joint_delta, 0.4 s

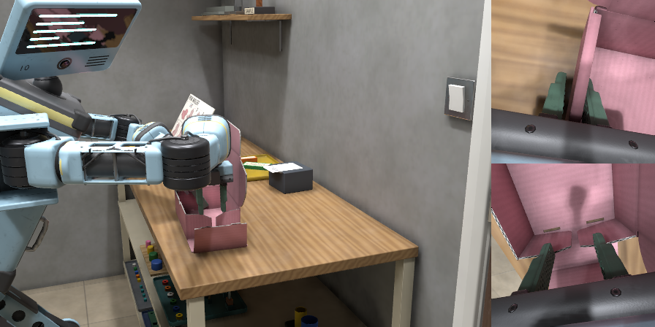R joints 120 34 -91 104 89 -89 -14, 500 -132 84, 2 0 -100, 100 -10 2, 49. L joints 104 28 -87 112 44 -88 76, 539 86 25, 51 1 -86, -11 -99 -8, 19. Torso joints 362. Base. Camera 111 -1404 572, 34 90 -27, 93 -36 -2

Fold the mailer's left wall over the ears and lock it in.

R523523509531534491638510 L494518506516489536524487 B500500500
